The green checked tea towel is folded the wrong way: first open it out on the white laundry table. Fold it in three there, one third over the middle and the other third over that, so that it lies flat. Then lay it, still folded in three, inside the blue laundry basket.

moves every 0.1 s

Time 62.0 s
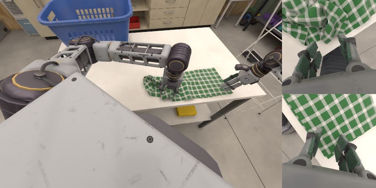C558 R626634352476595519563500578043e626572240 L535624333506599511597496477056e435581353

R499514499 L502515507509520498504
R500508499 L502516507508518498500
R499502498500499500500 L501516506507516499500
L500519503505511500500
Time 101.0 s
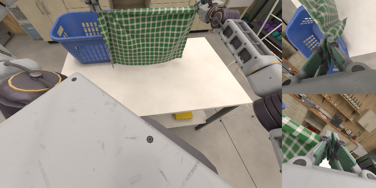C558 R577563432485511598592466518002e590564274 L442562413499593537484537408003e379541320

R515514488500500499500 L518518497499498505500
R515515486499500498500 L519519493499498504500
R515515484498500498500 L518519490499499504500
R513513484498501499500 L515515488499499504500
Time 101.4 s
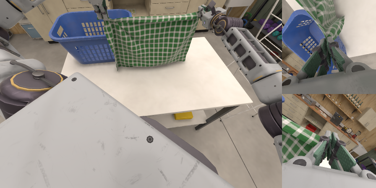C558 R583570428485513598592465518002e596568270 L449570411493593536484534407003e381543324

R512512484498500500500 L514512488498499504500
R512515482497500499500 L514515484497499504500
R514519478495500499500 L515519480497498504500
R513523472493500499500e521509483 L514523473496498504500
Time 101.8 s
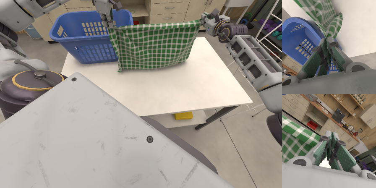C558 R588578423486518597591465520002e603572265 L455578405487594532484530406003e384546328

R512525467492500499500e524508478 L513525468495497504500
R510526463490500498500e524508476 L511528463494496504500
R508529460489500498500 L509529461494496504500
R506529460489500499500 L507529461494496504500
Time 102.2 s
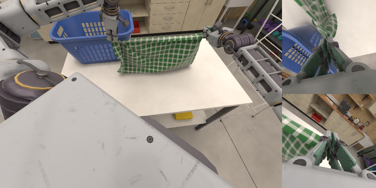C558 R593589409487531594591466524002e613577254 L460590392480595524487522403003e384547328

R506530461489500499500 L507529460493496504500
R507530461489499498500 L508530460493496504500
R508530461488499498500 L508529460493496504500
R508530461488500498500 L508530460494495505500
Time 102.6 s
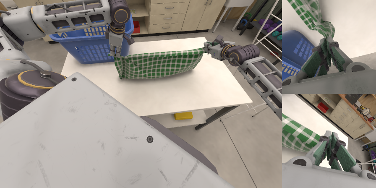C558 R596603394487545588590468530002e622580243 L464603376474595514492512401003e385549330

R507530461488500498500 L508529461494495504500
R507531462488500498500 L507531461494495503500
R506532463487500499500 L506531462494494502500
R505533464486499498500 L505532462495493502500
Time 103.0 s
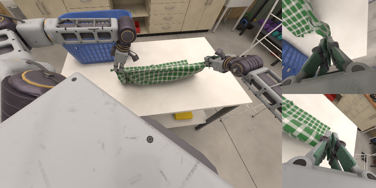C558 R599616379489560579589471534002e626581234 L467616361469595504499504400003e387553333

R505534465485499498500 L505533463495493501500
R505534466485500498500e505496492 L505533464495492501500
R505535466485500498500 L505534464495492500500
R505534466485500498500 L505534464496492500500
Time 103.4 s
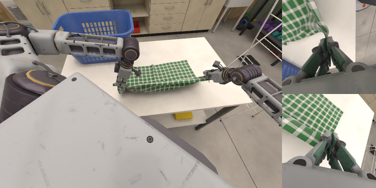C558 R601631365491575566589476540002e629581229 L469631346468594494510497401003e390559335

R505534465485499498500 L505534464496492501500
R504534466485499498500 L504533465496492501500
R505533467485500498500 L504532466496493500500
R504533470485500498500 L504532468497493500500
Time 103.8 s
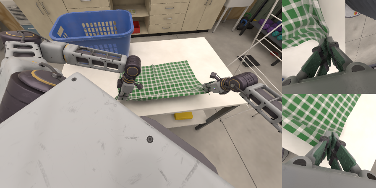C558 R603646352493587549588482544002e630582226 L471646332468594485521492403003e392566336

R504531473487500498500 L504530472498493500500e509517503
R503530477488499498500 L503529475500494500500e507514503
R503527481489499498500 L502526480501495499500
R502523484490500498500 L502523482501495499500
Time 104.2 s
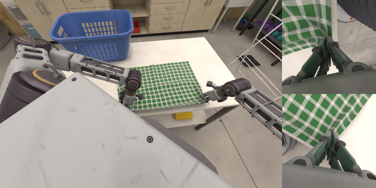C558 R604659343495594533587488547002e629583227 L473658321470593481529490405003e395572336

R501520486492500499500 L502519486502495499500
R501511492 L501511491
R501503496 L500503496
hold
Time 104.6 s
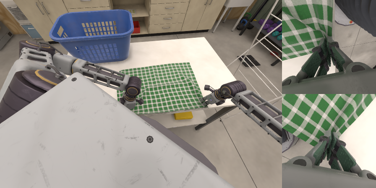C558 R605664340496597526587490548002e628585228 L473664318471594482533492406003e396575336

hold
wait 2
L500499500
hold
hold
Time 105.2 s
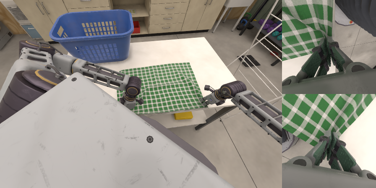C558 R605664340496596526587490548002e628585228 L474664318471594482533492406003e396575336

hold
R500498499499500500521 L500498500500500500522
R501497499499500500540 L500497502500500500540
R501496499500500500540 L499494503500500500540
R501492499501500500532 L499489504500500500533
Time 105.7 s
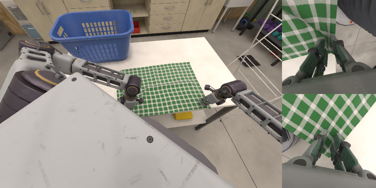C558 R605664340496597525587491548030e628585229 L473663319471594481533491406029e395574336

R501478499 L499473505
R502463499 L501457506
R502454500500498500500 L504447510501499499500
R502454499499496500500 L509447516503498498500
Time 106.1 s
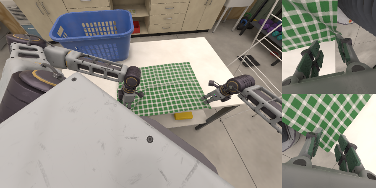C558 R606652340496597526587490549044e630580227 L474649322472594482533492406045e393567336

R502458499498494501500 L521457528506496495500
R501463499498493502500 L532469539509495492500
R501468498498491502500 L541476546511493489500
R502470498498491501500 L543480547511492488500
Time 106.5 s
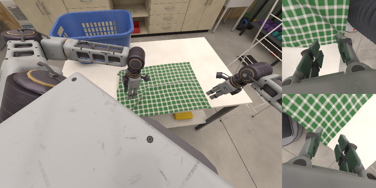C558 R606636340492597523582493557044e632574228 L485634337483598491539499408045e395565338

R501471498498490501500 L544481548512492487500
R501472498498490502500 L543481548512492487500
R500473497498490502500 L544481548511492487500e520511512
R501472498499491502500 L545481547511492487500e523510513
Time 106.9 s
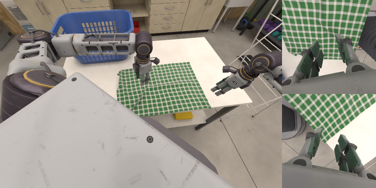C558 R607625339488597519573496568044e633569229 L503627358501600506550504414045e402570343

R501472498499491502500 L546482547511492487500
R501473498499491502500 L546484545510493487500
R501474498499491502500 L548485545510493487500
R500478497499492502500 L550486544510493488500
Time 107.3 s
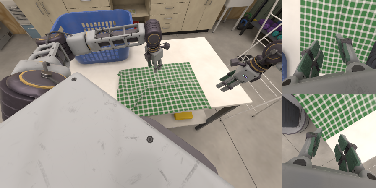C558 R607614339483597515563499577044e633566230 L521620377517596520560506420045e413575347

R500486498 L552488541510494488500
R500495498500498501500 L553490540509494489500e542512511
L554492539509494490500
R500499498500500500500 L555493537509495490500
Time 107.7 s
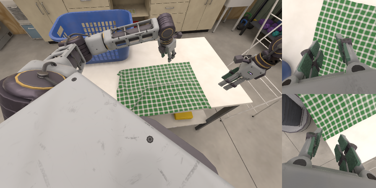C558 R607611338481597514560500580044e633564230 L543616395528590533568506427045e429580352

L556494536508495490500
L556494535508495491500
L555494535508495491500
L555494535508495490500e553500499
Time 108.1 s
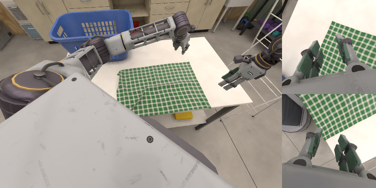C558 R607611338481597514560500580044e633564230 L565614411536582544573504432045e450583354

L555494535508495490500e554496497
L553494534508496491500
L549495531507496491500
L543495528507497492500
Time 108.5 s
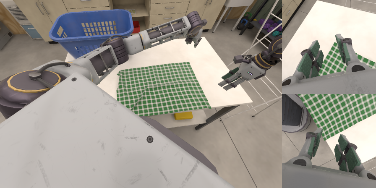C558 R606611338481597514560500580044e633564230 L587613426543573553578500437045e471581352

R499498499 L532495520506498494500
L520496512504498496500
L509497506
hold
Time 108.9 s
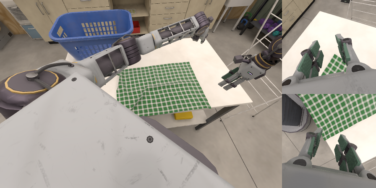C558 R606611338481597514560500580044e632564230 L597612433545568558580499440045e482578349

L499499499501500499500
hold
hold
hold
hold
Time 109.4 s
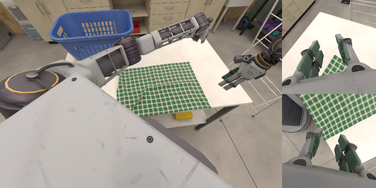C558 R606611338481597514560500580044e633564230 L597612433546567559580499440045e482578349

hold
L498498498
hold
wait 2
R499499499 L499499499
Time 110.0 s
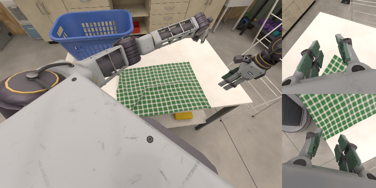C558 R606611338481597514560500580044e633564230 L597612433546567559580499440045e482579349

R499504499e499503504 L499503499e506502499
R499510499e499510504 L499510498e505509499
R500518499e499519503 L498518499e506517498
R500522499e498523503 L499522499e506521497
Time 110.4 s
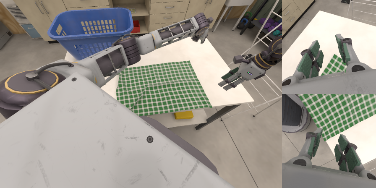C558 R606611338481597514560500580044e633564230 L597612433546567559580499440045e482578349

R500525499e498525503 L499524499e506522497
R499524499e498525503 L499524498e506522497
R499519499e498522504 L499519498e506520498
R499519499e498522504 L499519498e506520498
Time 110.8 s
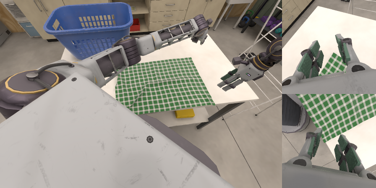C558 R606613338481597514560500580044e633564230 L597614432546567559580499440045e482579349

R499519499e498522504 L498518499e506520498
R499519499e498521504 L498519499e506519498
R499518499e498520503 L499517499e506518498
R499518499e499521503 L499518499e506519498
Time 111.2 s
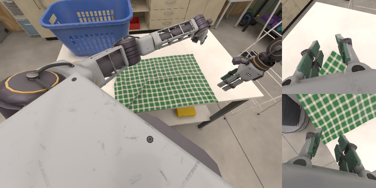C558 R606613338481597514560500580044e633564230 L597614433546567559580499440045e482579349

R499519499e499522503 L499519499e506520498
R499521499e498523503 L499521499e506521498
R499520499e498523503 L499519499e506520498
R500518499e498522503 L499517499e505519498
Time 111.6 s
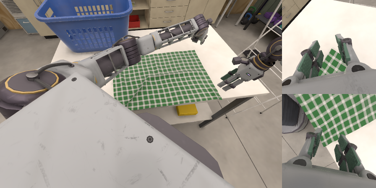C558 R606613338481597514560500580044e633564230 L597614433546567559580499440045e482579349

R499518499e498521503 L499517498e505519498
R499515499e499519504 L498515498e505518499
R499510499e499516504 L499510499e505515499
hold
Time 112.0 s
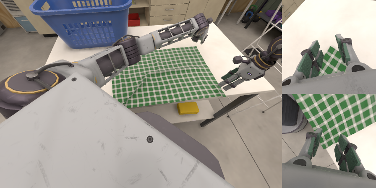C558 R606611338481597514560500580044e633564230 L597612433546567559580499440045e482578349

L499499499
hold
hold
hold
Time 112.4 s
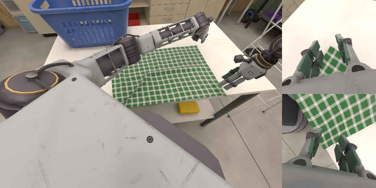C558 R606610338481597514560500580044e633563230 L597611433546567559580499440045e482578349

R499507501500505500500 L501511500
R498515501500509500500 L502521502501500501500
R496523502500513500500 L502527502
R496525502500515500500 L501522501
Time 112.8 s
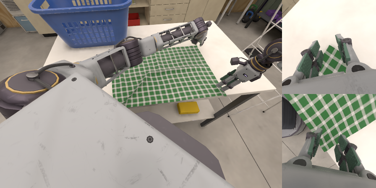C558 R606615339482597516566500575044e633565230 L598617434545567559580500440045e485580348

R497523501500512500500 L499514499
R498518500501506500500
R498511499501502500500 L498498499
hold
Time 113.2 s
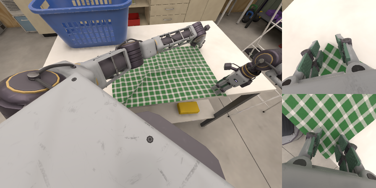C558 R605625340484597518576500565044e632569229 L598623434545567559580500440045e485581347

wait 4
R499498500
hold
hold
hold
R500500499 L499500499
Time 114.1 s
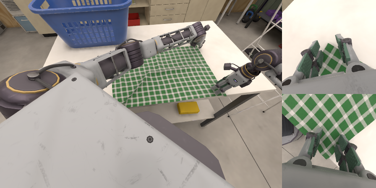C558 R605625340484597519576500565044e632569229 L598623434545567559580500440045e486581347

R499502499 L499502499
R499504499 L499504499
R499504499 L499504498
R500504499 L499504498
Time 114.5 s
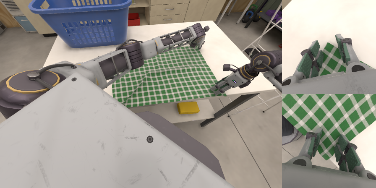C558 R605626340484597519576500565044e632570229 L598625434545567559580500440045e486581346

R499498499 L499498499
R499498499
hold
hold
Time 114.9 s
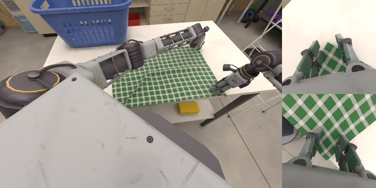C558 R605626340484597519576500565044e632570229 L598625434545567559580500440045e486581346

hold
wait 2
R500500499 L499499498
R500501499 L499500498
R499502499 L499501498
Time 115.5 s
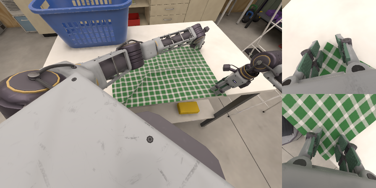C558 R605626340484597519576500565044e632570229 L598625434545567559580500440045e486582346

R499503499 L499502499
L499502499
R499503499499500500490 L499503499500500500490
R499502500499500500490 L498503499500500500490
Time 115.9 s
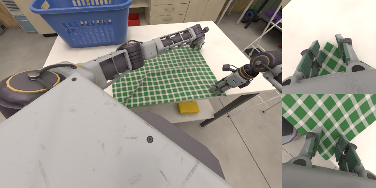C558 R605626340485597519576499565040e632570230 L599625434545566559580500440043e487582346

R499503500499500501490 L498503498500500501490
R498503500500500501490 L497503499500499501490
R498503500500500501490 L497503499499499501490
R498503499499500501490 L497503499499500500490
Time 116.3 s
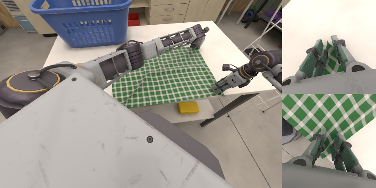C558 R605626341485597519576499565024e632570230 L599625434545567559580500440025e486582346

R499502498499500501490 L497503500500500500490
R499502497500500501491 L498502501500500501490
R499502497500500501492 L498502501500500501492
R500502497 L498502502500499501493
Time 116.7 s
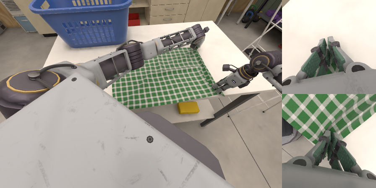C558 R605626341484597519576499565005e632570230 L599625434545567559580499439006e486582346

R500502497499501500495
L498502501501500500495
L498502501501500500500
hold
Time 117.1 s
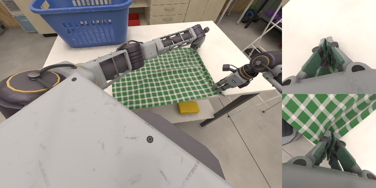C558 R605626341485597519577499564002e632570230 L599625434545567559580500440002e487582346

hold
hold
R498489499499500499500 L493490497
R496476501499500498500 L488478494501499501500
R494466501500500496500 L485467494
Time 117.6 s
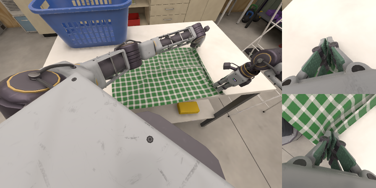C558 R604623341485597519577499564002e632568230 L597622432544567560580501440002e482582347

R494465500501500495500 L485465494501500499500
R495470499502500495500 L487469495
R496474499502501496500 L490474497
R494469500503501495500 L490468498500501499500
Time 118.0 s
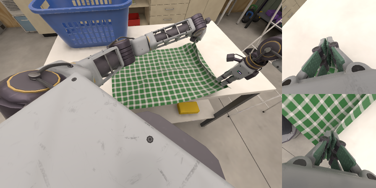C558 R603610341492597521577492564002e633563231 L592610431545566561580500440002e476581351

R493458499505501494500 L488458497500501498500e487488508
R490449498507501494500 L485448497500501497500e486485509
R489444497508501494500 L486443497501501496500e488485508
R489444497508501494500 L487443497501501495500e491486507
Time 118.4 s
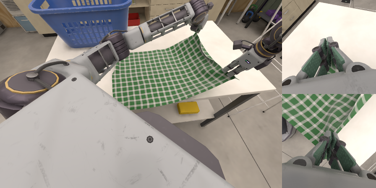C558 R599591340501595530577480561002e634555230 L587591430548564560579498439002e469576354

R490443497509501494500 L489443498501501495500e493485506
R490443497509501494500 L489442498501502496500e495482506
R489443497509501494500 L489443497501502496500e497483505
R489443497509501494500 L489442498501501495500e497483504
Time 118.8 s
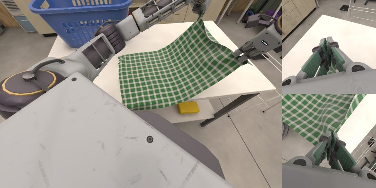C558 R595568339509590542575466557002e634546229 L582567429553560560578494437002e464569357

R489443497509501494500 L490442498501501495500e499480504
R489443497509501494500 L489442498501501495500
R490443497509500494500 L489442497501501495500
R490443497509500493500 L490442497501502495500
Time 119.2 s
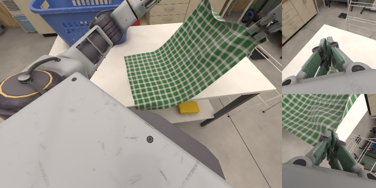C558 R590545338517583553572453551002e633536230 L578544428558555560576489436002e463561358

R491443497509501493500 L491443497502502496500
R491442497509502494500 L491442497502501496500
R491444497509501494500 L491443498502500495500
R491443497510501493500e495486503 L492442498502501495500e507473499
